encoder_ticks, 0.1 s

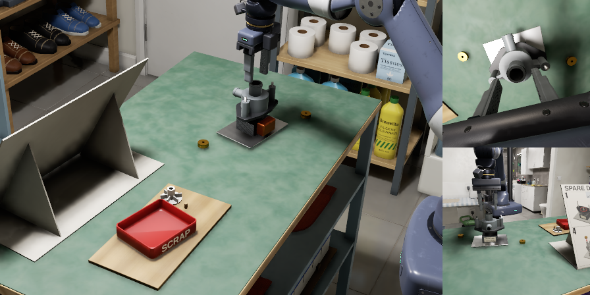R joints 27 55 42 0 83 -7, 606 -279 163, 0 0 -100, -34 -94 0, 50. Torso joints 527. Camera 159 1270 969, 27 -80 -54, -94 -34 3
2357,2672,2523,2049,2994,1966,50,527

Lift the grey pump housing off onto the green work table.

2356,2679,2536,2049,2974,1966,50,527
